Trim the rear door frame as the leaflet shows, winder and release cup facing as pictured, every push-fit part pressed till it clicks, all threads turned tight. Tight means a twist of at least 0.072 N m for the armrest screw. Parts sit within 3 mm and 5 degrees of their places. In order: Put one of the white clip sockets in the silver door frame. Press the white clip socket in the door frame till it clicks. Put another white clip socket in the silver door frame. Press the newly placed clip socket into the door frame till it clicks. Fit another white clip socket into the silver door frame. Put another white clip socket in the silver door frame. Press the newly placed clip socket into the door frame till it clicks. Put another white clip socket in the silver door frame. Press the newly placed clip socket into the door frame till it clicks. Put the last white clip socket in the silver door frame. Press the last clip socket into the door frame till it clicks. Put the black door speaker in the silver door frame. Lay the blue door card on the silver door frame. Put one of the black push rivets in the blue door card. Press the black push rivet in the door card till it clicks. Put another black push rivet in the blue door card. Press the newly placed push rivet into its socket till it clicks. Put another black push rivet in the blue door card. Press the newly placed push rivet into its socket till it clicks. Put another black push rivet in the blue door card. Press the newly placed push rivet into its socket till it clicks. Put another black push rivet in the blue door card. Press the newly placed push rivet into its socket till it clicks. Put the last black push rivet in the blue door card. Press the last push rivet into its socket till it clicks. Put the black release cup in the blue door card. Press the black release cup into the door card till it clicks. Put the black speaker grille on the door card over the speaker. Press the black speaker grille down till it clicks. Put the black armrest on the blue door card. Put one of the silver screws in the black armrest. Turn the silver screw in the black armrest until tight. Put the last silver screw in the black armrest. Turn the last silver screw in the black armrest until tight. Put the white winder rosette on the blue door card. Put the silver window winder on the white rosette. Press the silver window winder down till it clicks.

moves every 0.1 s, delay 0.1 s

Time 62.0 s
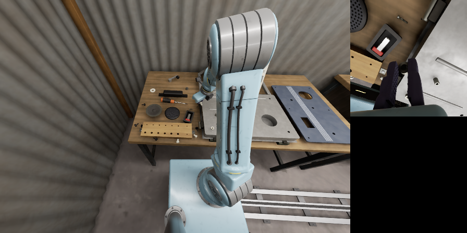C555 R542632372486597518580500561016e535525308 E500555

R557499505510502507500e538501507
R558500506510502507500e538504508
R558500506510501506500
R561499506510501506500
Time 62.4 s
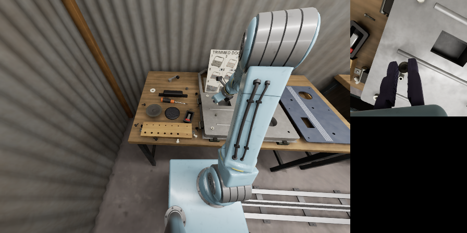C555 R564631375477592531581501558016e548525311 E500555

R566499507511502508500
R567499507512502508500
R568498506513503507500
R567498506512502507500
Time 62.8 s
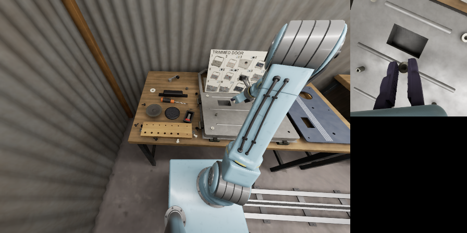C555 R596631379468582548583500556016e572532317 E500555

R569499506512502507500
R567499506512502507500
R566498506512503507500
R567499506512503507500
